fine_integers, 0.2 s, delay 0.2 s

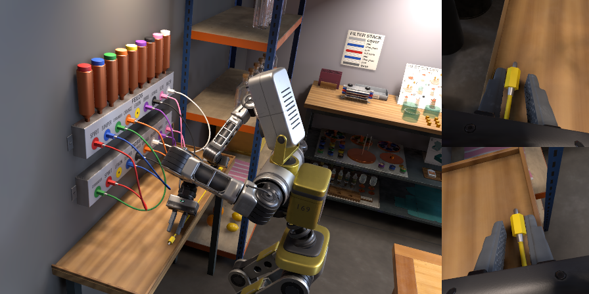R 391 -341 43, 5 -76 -64, -100 -7 0, 24. L 360 193 43, -4 76 -64, 100 5 0, 24. Base. Camera -162 1294 1038, 29 -84 -46, -92 -37 10
39135,-34082,4318,17682,-16548,8217,2431,35995,19274,4340,-16513,-17427,-7701,2432,0,0,0

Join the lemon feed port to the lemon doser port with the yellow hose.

39205,-35278,2047,17680,-16559,8215,2431,35900,20493,2111,-16592,-17487,-7594,2432,16,1,2
